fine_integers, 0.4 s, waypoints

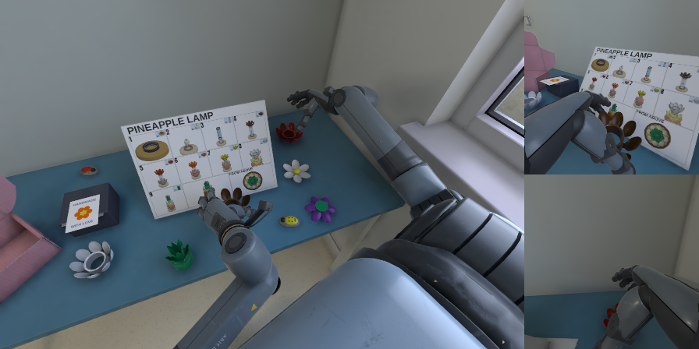R 597 -517 155, 41 56 -72, 86 -51 9, 96, tips 17 -20 118, 30 113 119, 6 115 120, -19 114 117. L 441 -180 102, 42 -55 -72, -85 -51 -11, 96, tips 20 10 123, 30 -115 119, 6 -111 121, -19 -115 116. Base. Head -35 50. Camera 113 -45 641, 53 -37 -77, -57 -82 0
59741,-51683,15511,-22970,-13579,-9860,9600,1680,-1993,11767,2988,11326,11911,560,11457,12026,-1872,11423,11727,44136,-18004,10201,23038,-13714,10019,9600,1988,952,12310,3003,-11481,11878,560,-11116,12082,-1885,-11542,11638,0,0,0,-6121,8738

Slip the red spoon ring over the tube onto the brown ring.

59706,-57485,9473,-25066,-10629,-11163,9600,1684,-2067,11747,2968,11344,11904,560,11529,12002,-1903,11417,11732,44144,-17995,10204,23038,-13711,10021,9158,1942,193,12534,3000,-11537,11860,560,-10378,12217,-1914,-11524,11674,0,0,0,-6092,8740
